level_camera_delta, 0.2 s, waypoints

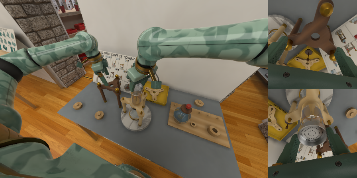R 18 293 300, -15 97 21, -81 1 -59, 56. L -166 347 427, 20 98 2, -17 1 99, 98. Base. Head 22 46. Camera 1350, 0 72 69, 100 0 0

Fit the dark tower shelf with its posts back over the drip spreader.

R497509500500500501488 L493529509501505500500 B500500500
